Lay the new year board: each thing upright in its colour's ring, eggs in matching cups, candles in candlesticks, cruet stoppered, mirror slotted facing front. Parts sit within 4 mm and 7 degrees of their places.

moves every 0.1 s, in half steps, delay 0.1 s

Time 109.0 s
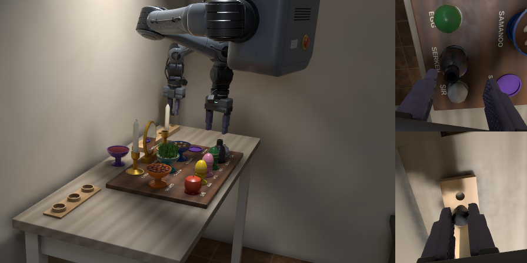C517 R482636753499600501595501469021e545527735 L523625649500600500416500555075e460526618

R526418445e546440527 L406466486e440458438
R534438431 L406466486e445456433
R541462416 L403466485
R545486407 L403468485
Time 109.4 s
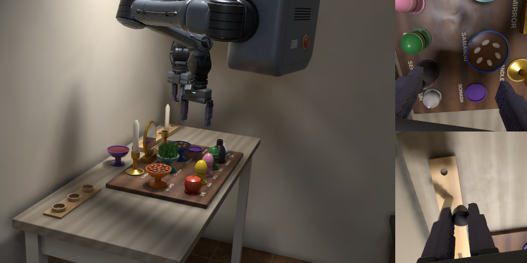C517 R489620739499600501595501469021e556516740 L502617646500600500416500555094e448517603

R546502404 L403470485
R547508406 L402478488
R545508407 L401486486
R547508406 L400496484e482482441
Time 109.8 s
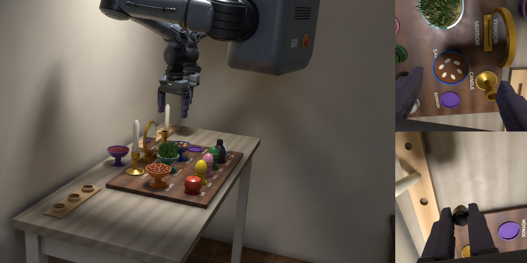C517 R499620718499600501595501469021e560518742 L480611643500600500417500555094e440512587

R546508404e490508499 L399500485
R544508405499500498500e480506493 L399504485
R544506405e473512490 L400508487
R547508406e467514487 L406526486
